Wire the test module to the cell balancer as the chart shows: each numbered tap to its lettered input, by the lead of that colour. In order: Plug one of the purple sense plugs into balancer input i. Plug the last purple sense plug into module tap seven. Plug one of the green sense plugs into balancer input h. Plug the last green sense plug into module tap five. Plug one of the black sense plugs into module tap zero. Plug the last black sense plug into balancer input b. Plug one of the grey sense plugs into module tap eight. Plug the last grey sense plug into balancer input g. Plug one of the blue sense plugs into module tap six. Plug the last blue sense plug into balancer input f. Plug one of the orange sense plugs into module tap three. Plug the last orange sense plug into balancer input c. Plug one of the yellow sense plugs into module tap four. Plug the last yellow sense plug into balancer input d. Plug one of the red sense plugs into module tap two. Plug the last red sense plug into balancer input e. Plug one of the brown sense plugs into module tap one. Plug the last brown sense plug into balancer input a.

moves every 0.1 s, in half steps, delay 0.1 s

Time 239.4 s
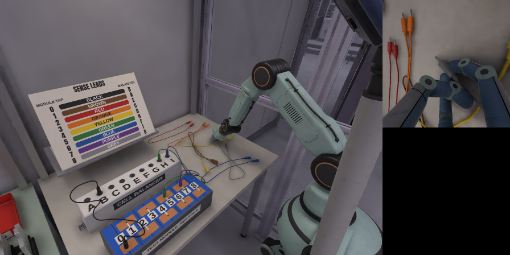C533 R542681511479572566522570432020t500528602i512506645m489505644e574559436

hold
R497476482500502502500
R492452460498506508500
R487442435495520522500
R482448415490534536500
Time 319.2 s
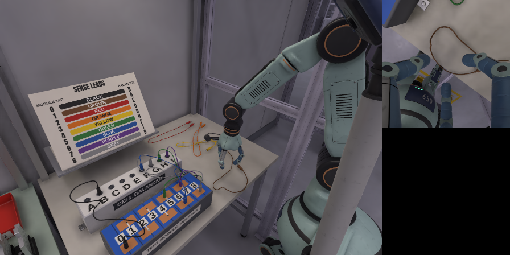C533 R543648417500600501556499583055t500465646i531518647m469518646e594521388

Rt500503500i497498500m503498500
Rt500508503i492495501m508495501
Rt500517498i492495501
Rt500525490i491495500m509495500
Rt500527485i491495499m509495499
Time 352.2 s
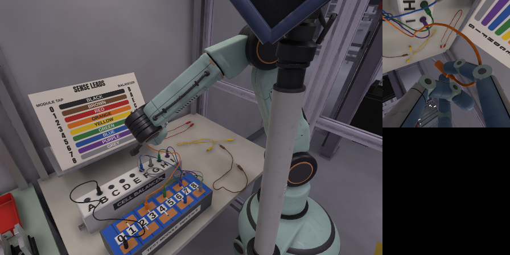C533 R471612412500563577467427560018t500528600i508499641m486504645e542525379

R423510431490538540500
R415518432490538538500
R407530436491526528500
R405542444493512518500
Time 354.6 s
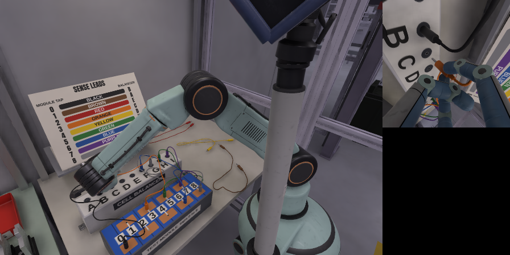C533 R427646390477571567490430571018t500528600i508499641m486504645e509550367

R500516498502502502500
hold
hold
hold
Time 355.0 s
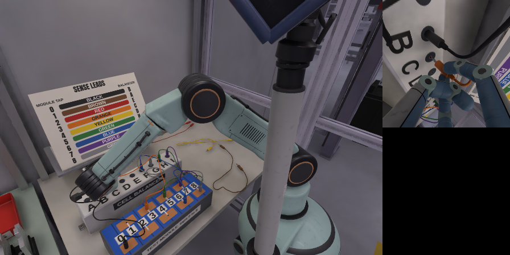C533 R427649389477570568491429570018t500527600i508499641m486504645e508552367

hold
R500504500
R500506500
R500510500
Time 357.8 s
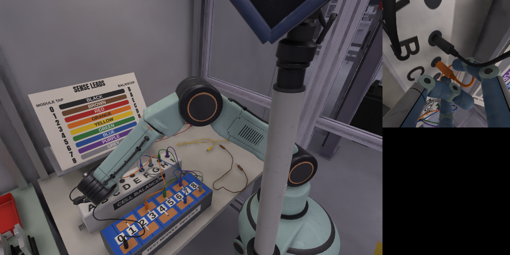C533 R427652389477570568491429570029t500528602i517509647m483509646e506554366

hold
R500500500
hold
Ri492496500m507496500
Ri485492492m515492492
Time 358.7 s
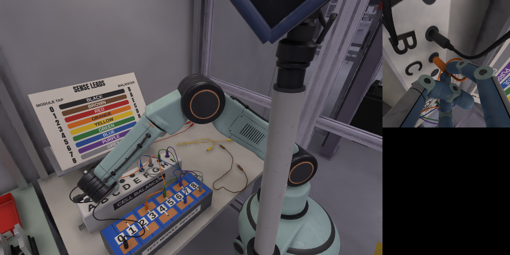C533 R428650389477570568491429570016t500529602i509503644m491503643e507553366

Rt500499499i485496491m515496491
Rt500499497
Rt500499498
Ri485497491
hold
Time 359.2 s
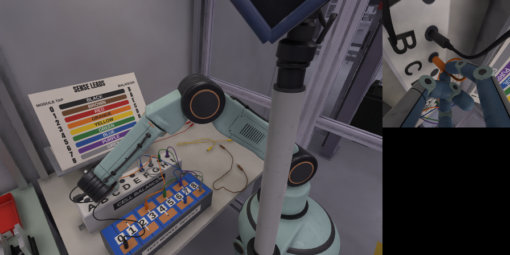C533 R428650389477570568492429570015t500527600i509502643m491503643e507553366

hold
R500508500
R498514502
R498520500
R498524500
R498522500
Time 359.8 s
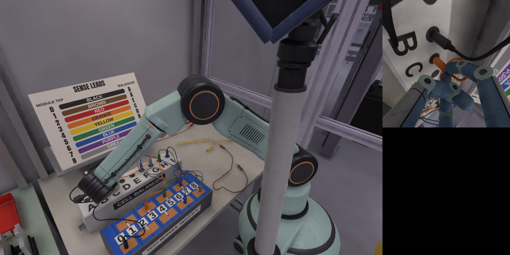C533 R428651389476569568492429570015t500527600i509503643m492504643e507554366

hold
R498504502t500500499
R498496504
R498496502t500500501
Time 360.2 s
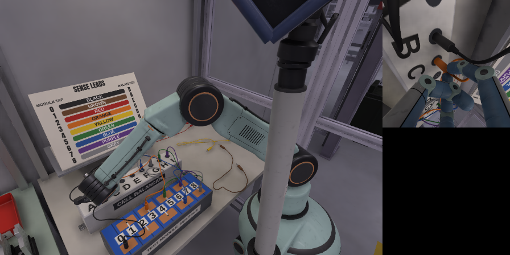C533 R428652389476569568492429570016t500527600i509504643m492506643e506554366

R500498500
Ri485498492m515496492
Rt500501502
Ri504503500m498502499
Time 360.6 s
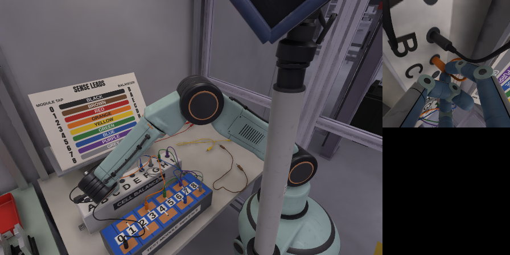C533 R428652390477570568491429570015t500528601i509502643m491503642e507554366

Ri507504499m493504499
Rt500500498i507504499
Ri507504499m493504499
Rt500499498i506505503m494504502
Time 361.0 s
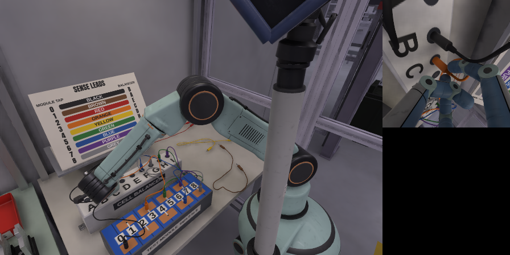C533 R428652390477570568491429570022t500528602i514505642m487506641e507553366

Ri502503504m498503504
Ri499502503m502500503
Rt500500501i498501503m502500503
Rm501500502
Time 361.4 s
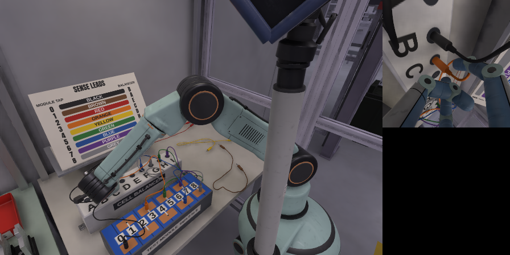C533 R428652390477570568491429570029t500528600i518509645m482510645e507553366

Rt500501502
Rt500501502
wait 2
R506470498498498502500
R514436497496498504500
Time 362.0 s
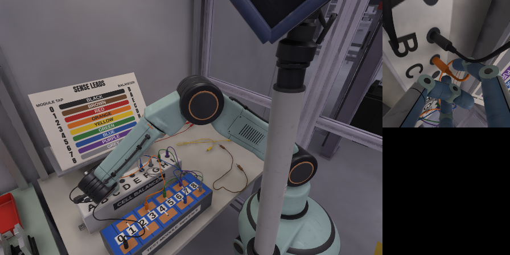C533 R428651390476570568491429570029t500529602i517510647m483510647e507553366

R532414511494504500500
R551408530490508492500
R566422551485512485500
R575442569485518479500
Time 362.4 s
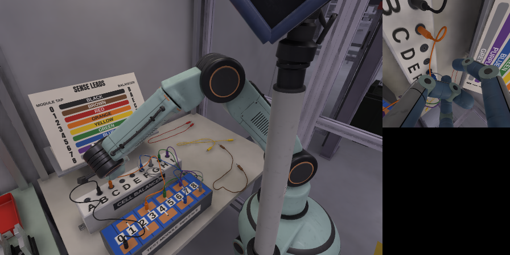C533 R436633393479574564492434575029t500529602i517509647m483510647e518541371

R580462581481520475500
R582478585477522473500
R582490589473524473500
R584500592469526473500
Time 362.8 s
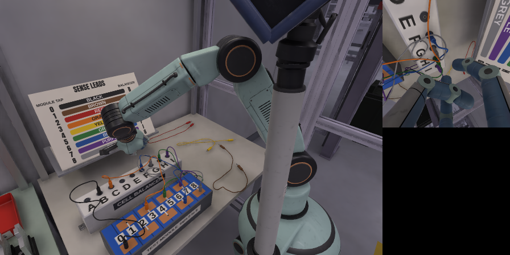C533 R455626410502585553494448585029t500529602i517509647m483510647e529532381

R582508596465528476500
R580512595461528480500
R578518593457528484500
R574520587458526490500
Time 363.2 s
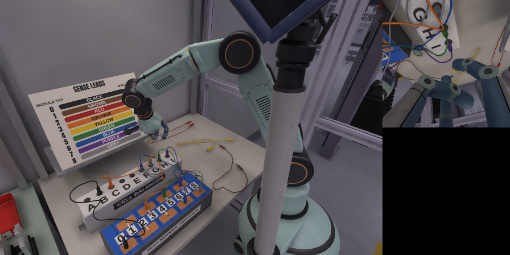C533 R473628429524594525505473596029t500529602i517510647m483510647e533531393

R572524585458526496500
R570526581458526500500
R567528577460526504500
R565530575462526510500
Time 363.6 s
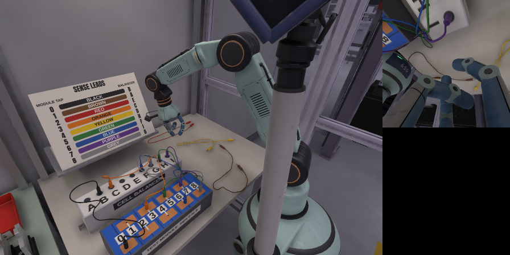C533 R489633446527596488524505597029t500529602i517510647m483510647e536534408

R565532573465524514500
R565534571467524517500
R563538569471526521500
R563540567473524523500
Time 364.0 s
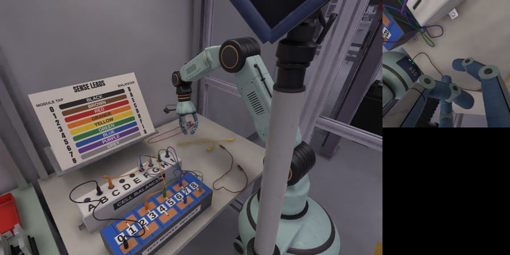C533 R503640461511591459539534585029t500529602i517510647m483510647e541540424

R565544567475524525500
R563550567477526527500
R563556565479526529500
R563562563483524531500
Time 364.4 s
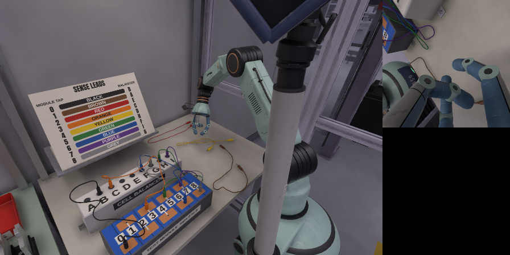C533 R516650475484581443545557568029t500529602i517510647m483510647e549550441

R563572559485524531500
R556578552487522529500
R542576534491516520500
R525564517495510512500
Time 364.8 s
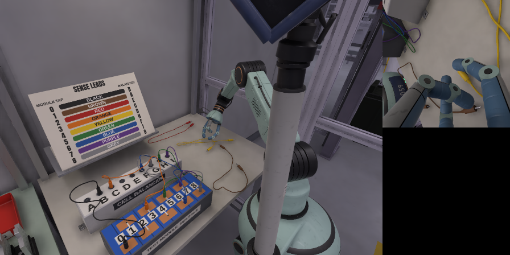C533 R528666487457567440541574554029t500529602i517510647m483510647e562566457

R510538504496506504500
R502514500
hold
hold
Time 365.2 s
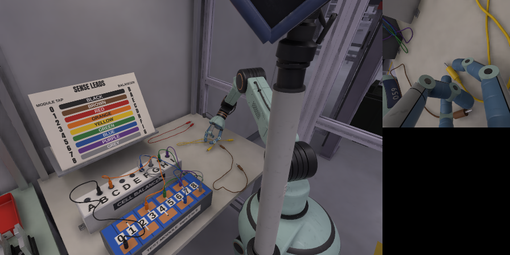C533 R530672488453564440540577550029t500529602i517510647m483510647e565574461

R512514489
R523528481
R519540481502500502500
R507542486
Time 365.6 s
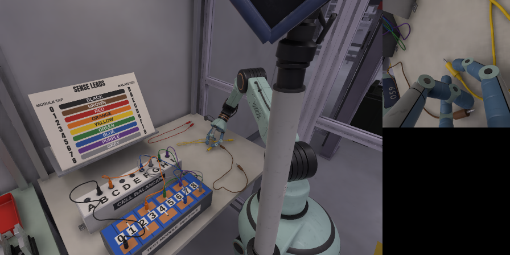C533 R533676485453564440540577550029t500529602i517510647m483510647e566575462

R502528492
hold
R500504500i500503500m500503501
Ri500505501m499505502
Ri491499500m509499500
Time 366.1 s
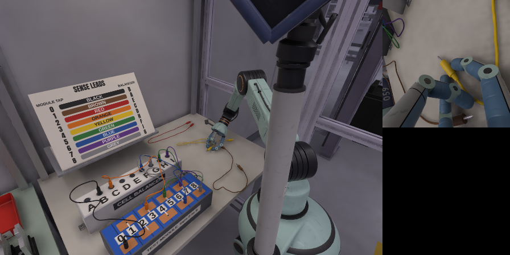C533 R533681484452564440539576551027t500529602i516507646m484507646e566577463

Ri485495494m515494493
Ri487495494m513495493
Ri491499495m509498495
Rm509501497
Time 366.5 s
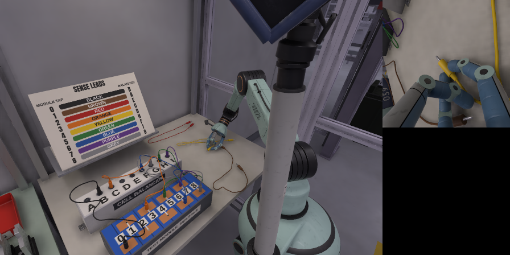C533 R533681484452565440539576551020t500529602i512504645m489503644e566577463

Ri492501497
hold
hold
hold
hold
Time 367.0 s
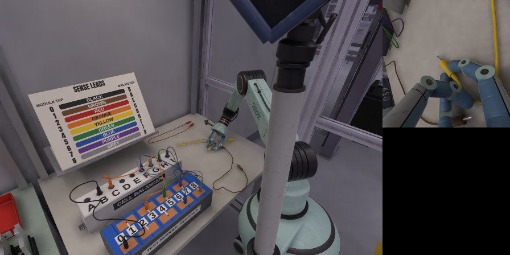C533 R533681484452565440540576551021t500529602i513506646m489505645e566577463

R500468498502500500500
R500434496506500502500
R497404488512494505500
R493390478518486509500
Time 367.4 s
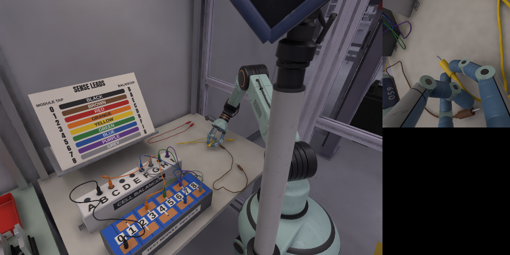C533 R533672483452566443539575554021t500529602i513506646m489505645e566571460

R487388471527474517500
R482394463533464523500
R480406457533460523500
R478418455531458523500
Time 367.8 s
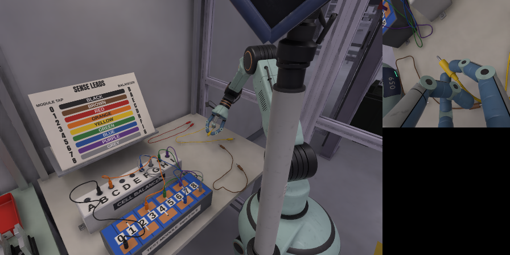C533 R530649476454572448516564575021t500529603i513506646m489505645e565549446

R476428453529456523500
R474436451529456523500
R474442449527454523500
R472450449525454521500
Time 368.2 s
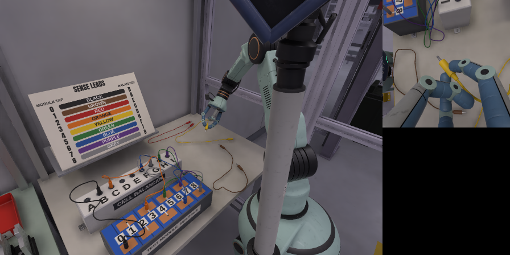C533 R525633466458577452479544587021t500529602i513506646m489505645e564535430

R470456449525454521500
R472460447525454521500
R472466447523452521500
R470468447521452521500
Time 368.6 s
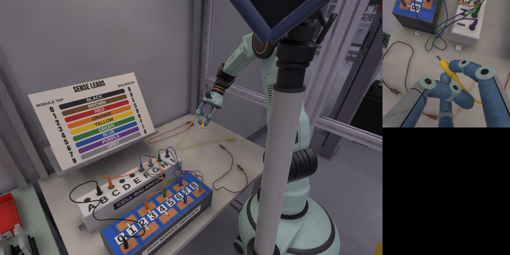C533 R519624454463580453444521580021t500529602i513506646m489505645e563527416

R470472449519452521500
R470476447519450521500
R470480447519450521500
R470482447517452521500
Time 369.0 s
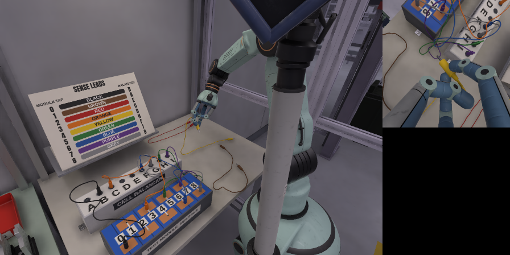C533 R512618443468582453416499555021t500529602i513506646m489505645e563523406

R472484447515452521500
R472486447515450521500
R472490447515450521500
R472492447513450521500
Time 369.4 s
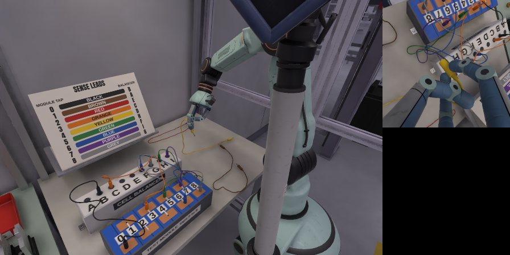C533 R506615431473583452404479519021t500529602i512506646m489505645e564520399

R472494447511448522500
R472496447511448522500
R472498445509448522500
R473500443507448522500
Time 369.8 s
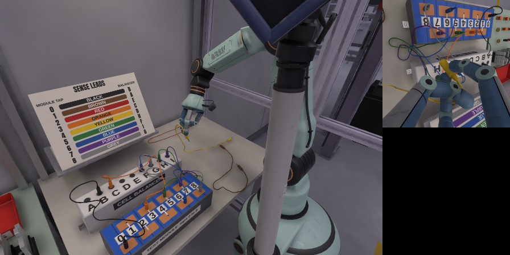C533 R500614419479584450409464478021t500529603i513506646m489505645e564519395

R474504445507448520500
R473506443507448520500
R473508443503448520500
R475512443503448520500
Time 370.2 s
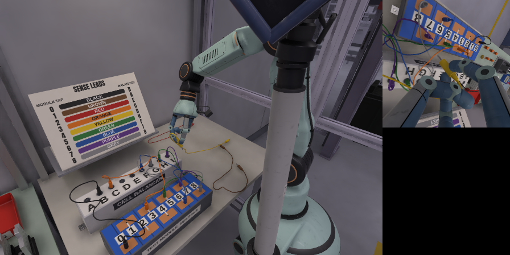C533 R494615407487584447432454443021t500529602i513506646m489505645e562519394

R475514441501448520500
R477518439501446520500
R477522439499446520500
R479526437497446518500
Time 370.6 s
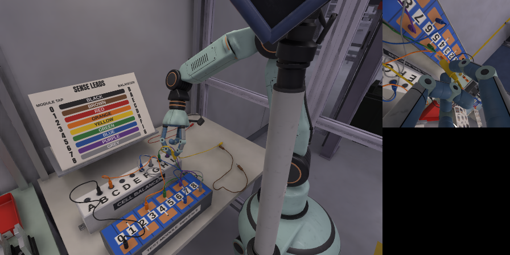C533 R489619393497584445468447422021t500529602i513506646m489505645e557521394

R481532435495446516500
R483538433495446514500
R485548431493446514500
R487562431491444512500
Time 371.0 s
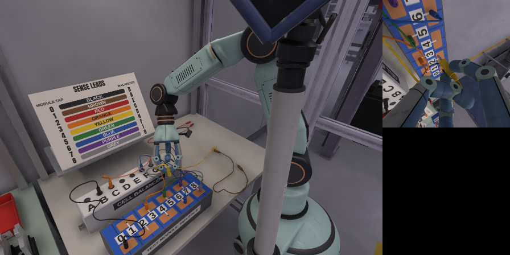C533 R485626379511582444508443418021t500529602i513506646m489505645e547524394

R491578434486446509500
R497590442486452503500
R500586462490470496500
R501570482494486490500
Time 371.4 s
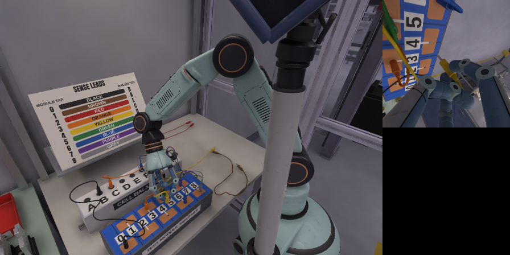C533 R484644366530577444539437434021t500529602i513506646m489505645e529533393

R500538494
hold
hold
hold
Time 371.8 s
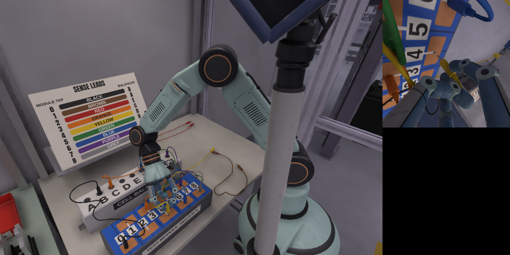C533 R484651364534575443539434436021t500529603i513506646m489505645e521540393

hold
hold
hold
hold
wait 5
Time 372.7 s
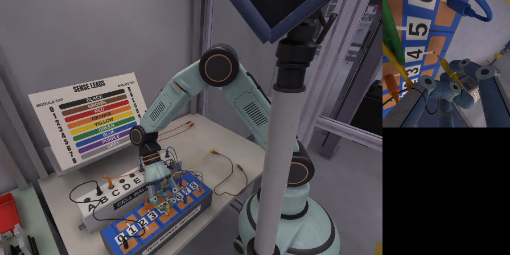C533 R484651364534575443539434436021t500529602i513506646m489505645e521540393

hold
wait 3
R500504504494494502500
R498508506488488505500
R498510506490492502500
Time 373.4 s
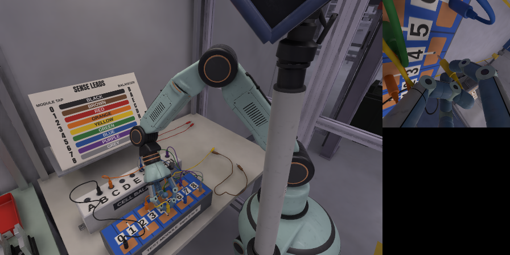C533 R484651365535574442542432439021t500529602i513506646m489505645e520540393

R500510502
R502510500
R500512500
R498514500
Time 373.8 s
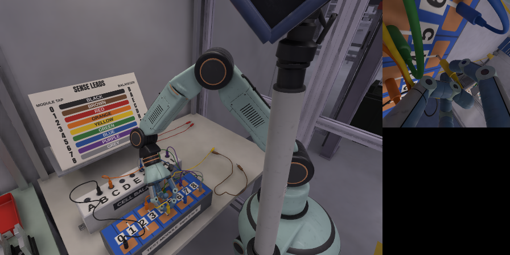C533 R484654365536572441543431442021t500529602i513506646m489505645e518543395

R500516500
R500512500
R500510500
hold
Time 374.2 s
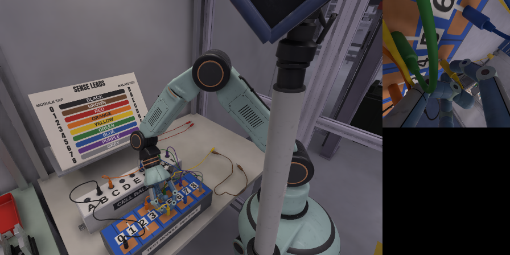C533 R484656365536572441544431442021t500529602i513507646m489506645e517544395

hold
hold
Ri505503500m493504499
Ri508504500
Ri507504499m493504499
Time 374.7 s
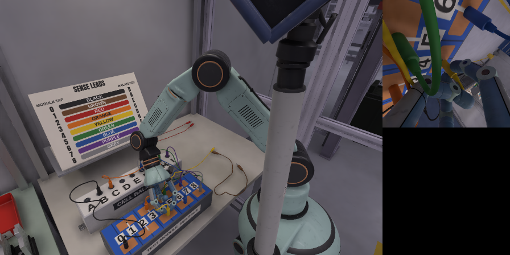C533 R484656365536572441544431442023t500529602i513508646m488507645e516545395

Rt500499498i504502500m493504500
Ri499499501m498501502
Rm500500502
Ri497498501m502499502
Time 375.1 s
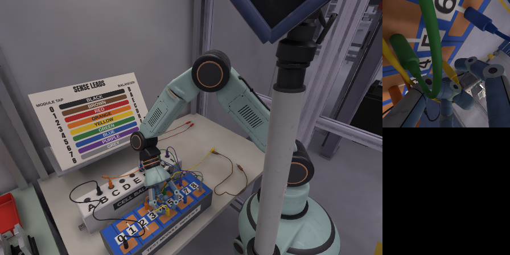C533 R484657365536572441544431442032t500528601i519512646m481511644e516545395

Rm502499501
Rt500500501
hold
Rt500500502
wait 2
R502492498
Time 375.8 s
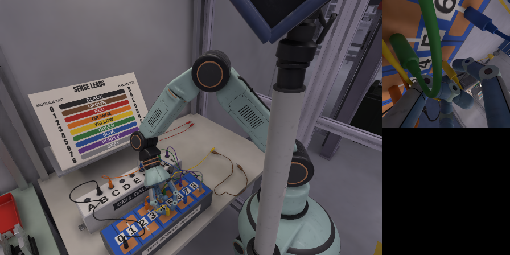C533 R484657365536572441543431442028t500528602i516510647m484510646e516545395

R502486498
R502484498
R502486498
R500490500
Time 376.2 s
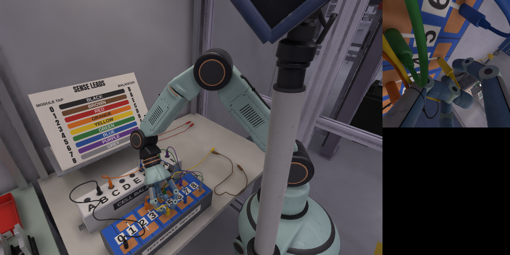C533 R485654365536572441543431442028t500528602i516510647m484510646e518543395

hold
hold
hold
hold
Ri489494497m511493496
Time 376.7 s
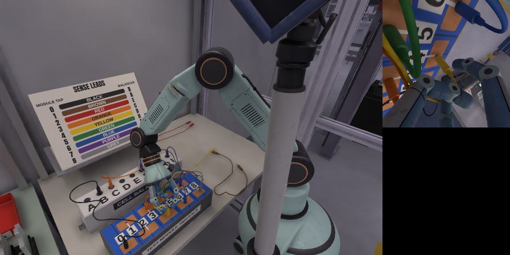C533 R485653365536572441543431442028t500528602i516510647m484510646e519542394

Ri485491492m514491492
Ri486491492m514492492
Ri486492491m514493491
R500500500i485494490m515495490
